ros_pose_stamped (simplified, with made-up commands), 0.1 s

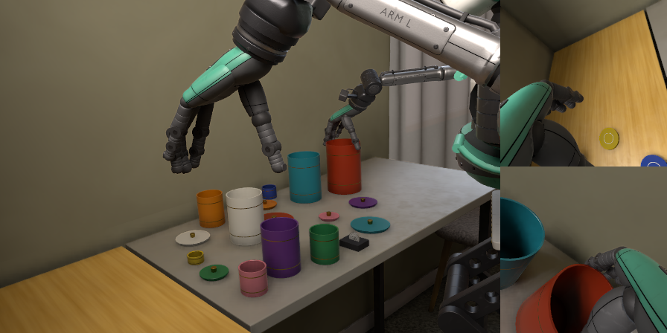R 494 -426 151, 1 0 -100, 91 -41 1, 96, tips 14 -17 121, 21 108 123, 4 105 125, -13 102 122, -28 100 105. L 355 496 346, -1 -1 -100, -100 -1 1, 96, tips 15 12 123, 21 -106 124, 4 -106 125, -13 -107 122, -28 -104 102. Base. Camera 88 951 477, 46 -85 -26, -89 -45 -8
right_pose: {position: {x: 0.4937, y: -0.4256, z: 0.1510}, orientation: {x: 0.839, y: 0.544, z: 0.005, w: 0.003}}
right_gripper: {position: 0.0960}
right_thumb: {thumb_x: 0.0138, thumb_y: -0.0174, thumb_z: 0.1210}
right_index: {index_x: 0.0208, index_y: 0.1079, index_z: 0.1234}
right_middle: {middle_x: 0.0035, middle_y: 0.1054, middle_z: 0.1254}
right_ring: {ring_x: -0.0126, ring_y: 0.1018, ring_z: 0.1216}
right_little: {little_x: -0.0282, little_y: 0.1001, little_z: 0.1046}
left_pose: {position: {x: 0.3546, y: 0.4964, z: 0.3461}, orientation: {x: 0.709, y: -0.705, z: -0.002, w: 0.006}}
left_gripper: {position: 0.0960}
left_thumb: {thumb_x: 0.0150, thumb_y: 0.0120, thumb_z: 0.1231}
left_index: {index_x: 0.0211, index_y: -0.1057, index_z: 0.1242}
left_middle: {middle_x: 0.0040, middle_y: -0.1062, middle_z: 0.1253}
left_ring: {ring_x: -0.0125, ring_y: -0.1069, ring_z: 0.1215}
left_little: {little_x: -0.0281, little_y: -0.1044, little_z: 0.1022}
base: {forward: 0.0000, left: 0.0000, turn_left: 0.000}

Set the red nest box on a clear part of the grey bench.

right_pose: {position: {x: 0.4943, y: -0.4254, z: 0.1486}, orientation: {x: 0.839, y: 0.545, z: 0.004, w: 0.002}}
right_thumb: {thumb_x: 0.0141, thumb_y: -0.0163, thumb_z: 0.1218}
right_index: {index_x: 0.0208, index_y: 0.1105, index_z: 0.1223}
right_middle: {middle_x: 0.0035, middle_y: 0.1079, middle_z: 0.1249}
right_ring: {ring_x: -0.0126, ring_y: 0.1043, ring_z: 0.1216}
right_little: {little_x: -0.0282, little_y: 0.1016, little_z: 0.1036}
left_pose: {position: {x: 0.3557, y: 0.4961, z: 0.3462}, orientation: {x: 0.709, y: -0.705, z: -0.002, w: 0.006}}
